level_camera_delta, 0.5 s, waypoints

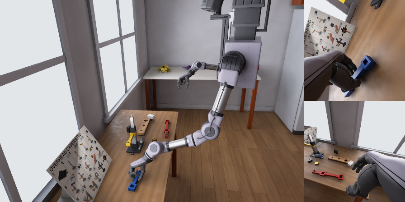R 244 599 1747, -12 88 -46, -97 0 26, 48, tips 15 16 124, 23 78 126, 5 79 125, -11 40 66, -27 38 59. L -130 879 965, -14 91 -40, 94 0 -33, 17, tips 15 -31 124, 22 -63 125, 5 -63 125, -11 -40 66, -27 -38 60. Base. Camera 897, -2 38 92, 100 5 0

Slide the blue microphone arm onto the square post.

R500500500500500500501t500500500i501500500r500500499l500500500 L500500500500500500483t502483494i499510497m500509497r500500498l500500499 B500500500
